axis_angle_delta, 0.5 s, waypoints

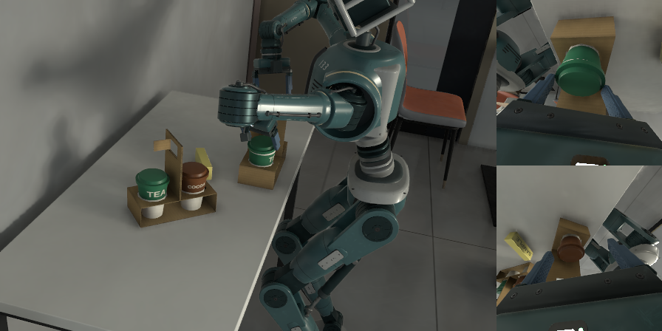R 275 -171 193, -18 26 -95, -83 -55 1, 102. L 268 41 131, -20 -49 -85, 94 -34 -2, 89. Base. Camera 75 1613 900, 13 -87 -48, -98 -19 9

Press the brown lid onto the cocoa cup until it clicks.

right position: 0.0 0.0 0.0
left position: -0.1 -0.2 -0.6; rotation: 0.95 -0.31 -0.01 7.6; gripper: 8.7
